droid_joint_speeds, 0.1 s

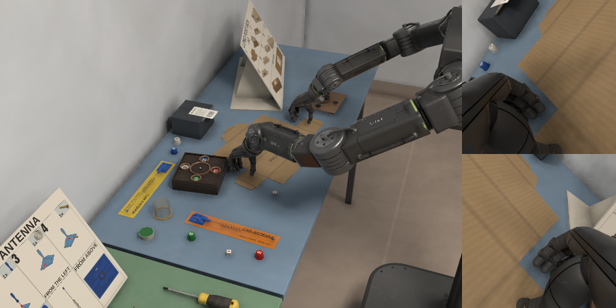R joints 45 45 -72 88 30 -54 60, 551 -230 800, -7 1 -100, 100 -7 -7, 40, tips 13 13 104, 17 65 105, 4 66 105, -10 66 102, -23 68 92. L joints 56 21 -77 57 53 -41 18, 633 104 800, -6 3 -100, -91 41 7, 40, tips 13 -13 105, 18 -66 105, 4 -65 105, -10 -66 102, -23 -68 92. Torso joints 781. Base. Camera 100 1429 1920, 32 -74 -60, -92 -38 -3

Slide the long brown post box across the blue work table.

[-0.01, -0.02, 0.00, -0.03, -0.01, 0.02, 0.00, 0.50, 0.000, 0.000, 0.000, 0.000, 0.000, 0.000, 0.000, 0.000, 0.000, 0.000, 0.000, 0.000, 0.000, 0.000, 0.000, -0.01, -0.04, 0.01, -0.07, 0.01, 0.02, -0.04, 0.50, 0.000, 0.000, 0.000, 0.000, 0.000, 0.000, 0.000, 0.000, 0.000, 0.000, 0.000, 0.000, 0.000, 0.000, 0.000, 0.000, 0.000, 0.000, 0.00]
